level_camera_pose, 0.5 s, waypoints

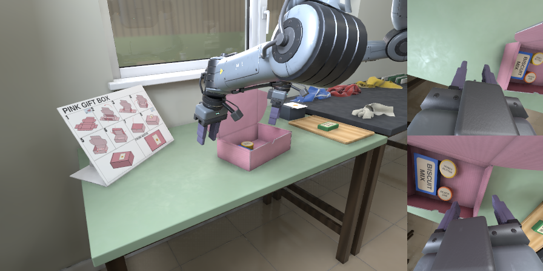R 275 321 956, -16 98 7, 42 0 91, 77. L -6 300 729, -19 95 24, 78 0 62, 38. Base. Camera 446, -2 37 93, 100 6 0
R569580489484598507542500591077 L498575432481595524578500562038 B500500500

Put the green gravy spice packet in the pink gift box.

R601583508483599500502500600074
